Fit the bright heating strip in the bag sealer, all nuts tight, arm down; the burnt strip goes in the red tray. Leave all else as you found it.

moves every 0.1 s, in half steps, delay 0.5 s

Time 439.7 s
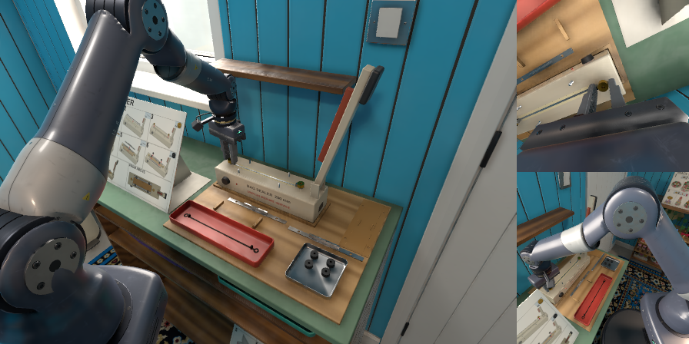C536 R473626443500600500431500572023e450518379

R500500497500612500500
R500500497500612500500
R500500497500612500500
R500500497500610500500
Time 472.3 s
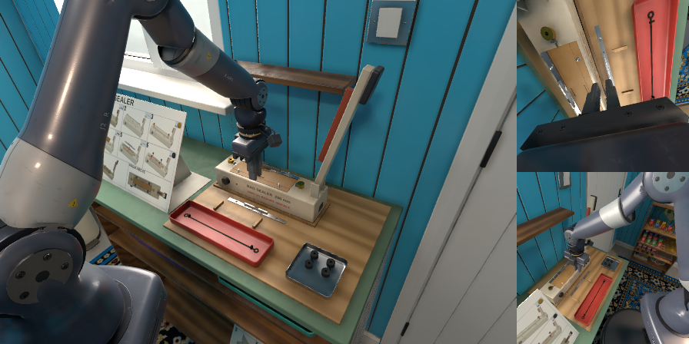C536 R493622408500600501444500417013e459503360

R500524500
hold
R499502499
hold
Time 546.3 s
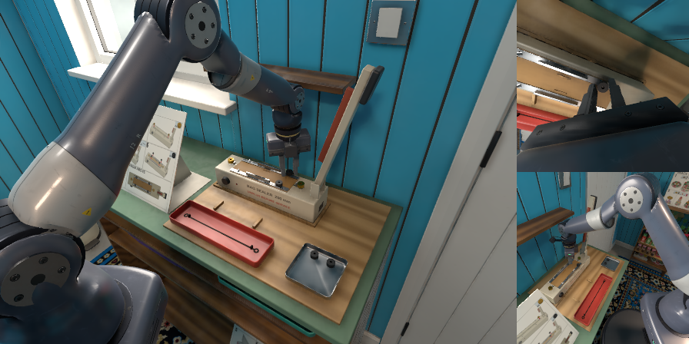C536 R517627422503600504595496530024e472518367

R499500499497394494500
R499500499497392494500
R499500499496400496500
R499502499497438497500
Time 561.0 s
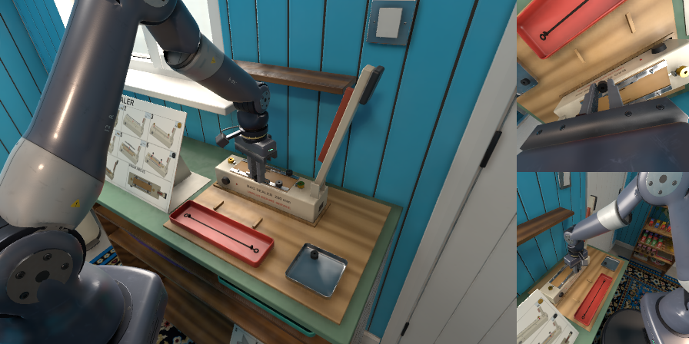C536 R491620416500600500433500574019e457505364

hold
hold
hold
hold
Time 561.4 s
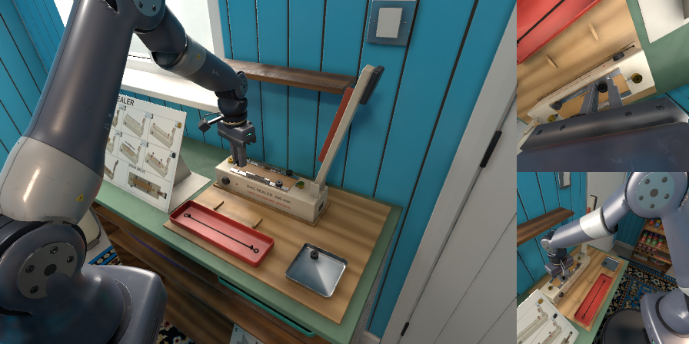C536 R481622429500600499432500574019e453510371

hold
R502502496
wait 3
R500502497
R499506496
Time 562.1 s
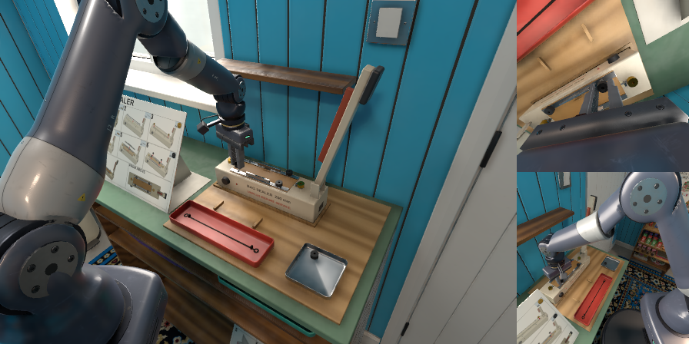C536 R480623430499600500433500574019e453510372

R499510496
R500510497
R501510499
R500512497
R499510499
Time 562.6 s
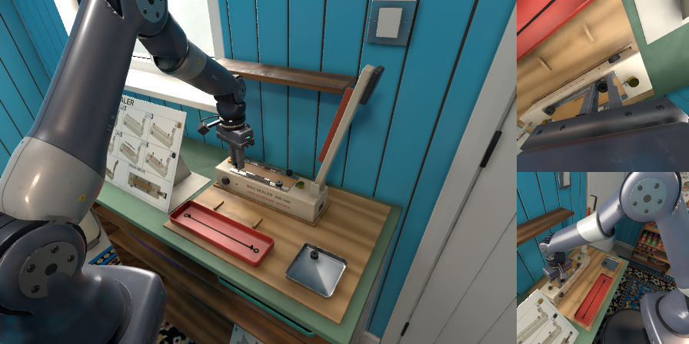C536 R480624429499600500433500574019e453510372

hold
hold
R500504497500518500500
R500504497500540500500
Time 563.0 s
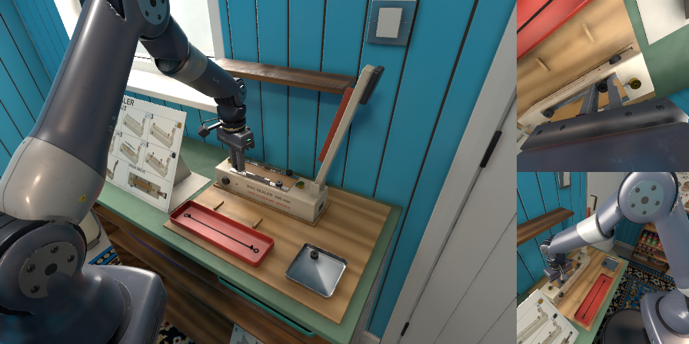C536 R480626429499600500433500574019e453511372

R500504497500572500500
R500504497500602500500
R500504497500616500500
R500504497500618500500
R500504497500616500500
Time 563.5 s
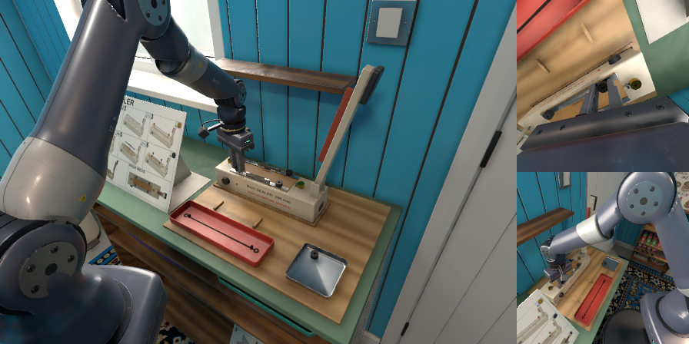C536 R480626429500600500440500580019e453511372

R500504497500618500500
R500504497500618500500
R501502499500618500500
R501502499500618500500
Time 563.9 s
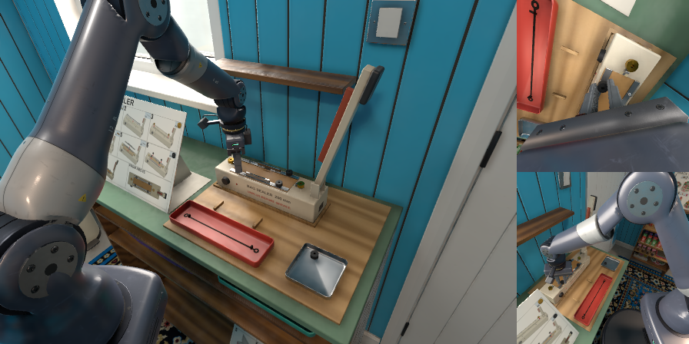C536 R480626429500600500511500599019e453511372

R501502499500618500500
R501502499500616500500
R501502499500618500500
R501502499500618500500
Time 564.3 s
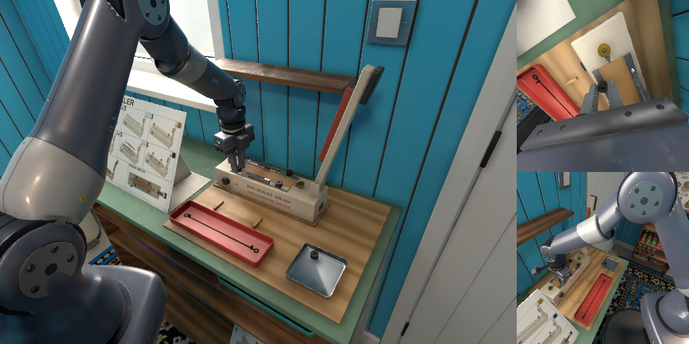C536 R480626429500600500584500554019e453511372

R501502499500616500500
R501502499500616500500
R501502499500616500500
R501502499501616499500
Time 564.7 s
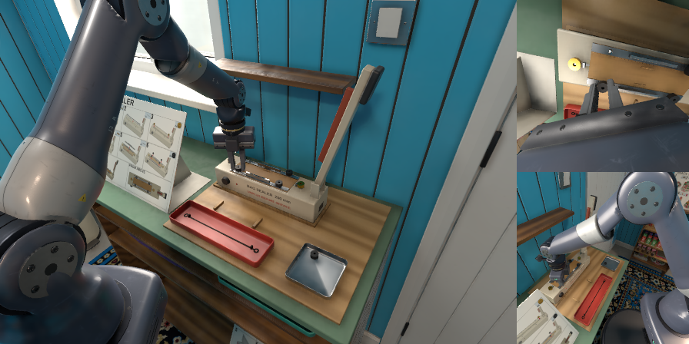C536 R480626429500600500595500468019e453511373

R501502499501618499500
R501502499500618500500
R500502497500616500500
R500502497501616499500
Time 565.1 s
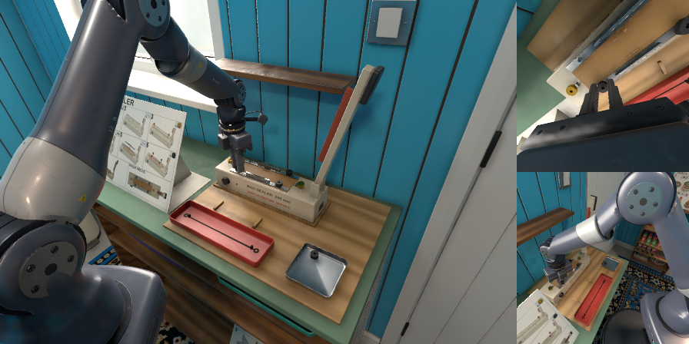C536 R480626429500600499535499406019e453512373

R500502497501616499500
R500502497500616500500
R500502497500610500500
R500502497500568500500
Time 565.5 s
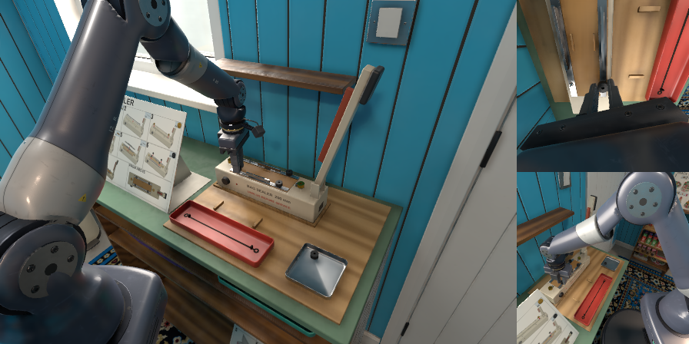C536 R480626429500600499449499414019e453511373

R500502497500522500500
hold
hold
R500502497500482500510
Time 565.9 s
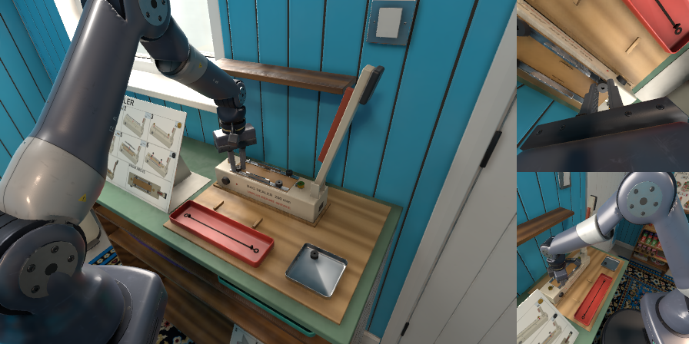C536 R480626429500600500401500485019e453511372

R500502497500460500505
R501502499500428500500
R500500500500398500500
R500500500500384500500
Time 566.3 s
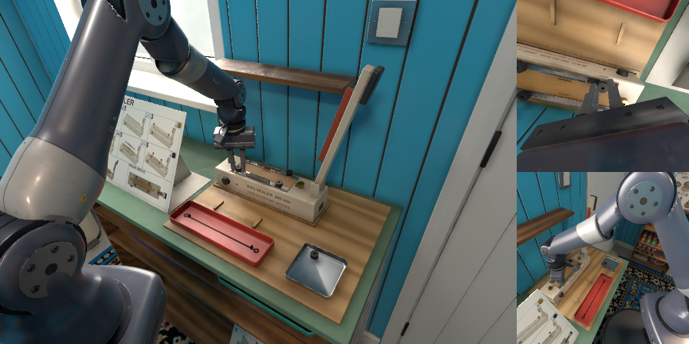C536 R480626429500600500400500504019e453511372

R499500499501386499500
R499502499501384499500
R500500497500382500500
R500500497500384500500
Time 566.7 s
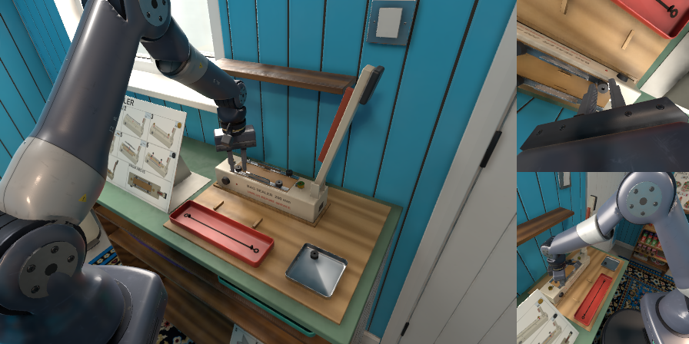C536 R480626429499600500407499463024e454511373

R500500500500384500500
R500502500500384500500
R500502497500386500500
R500502497500384500500
